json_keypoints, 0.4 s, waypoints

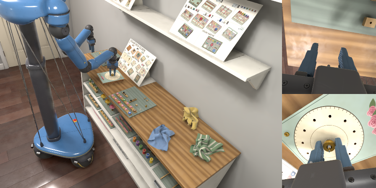R 464 80 850, 0 0 -100, -99 15 0, 27. L 336 472 904, 6 4 -100, 25 -97 -3, 44. Base. Camera 117 -1449 1862, 31 73 -61, 94 -32 10
{"right": {"points": [463.6, 80.4, 969.8, 486.5, 76.5, 849.7, 440.5, 83.3, 849.8]}, "left": {"points": [329.2, 467.2, 1023.9, 344.5, 441.3, 903.4, 328.2, 503.5, 905.1]}, "base": [0.0, 0.0, 0.000]}

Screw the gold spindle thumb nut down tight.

{"right": {"points": [463.2, 80.5, 969.0, 481.5, 94.8, 849.0, 445.6, 65.2, 849.0]}, "left": {"points": [329.3, 467.2, 1023.8, 344.6, 441.3, 903.2, 328.3, 503.5, 905.0]}, "base": [0.2, -0.1, 0.000]}
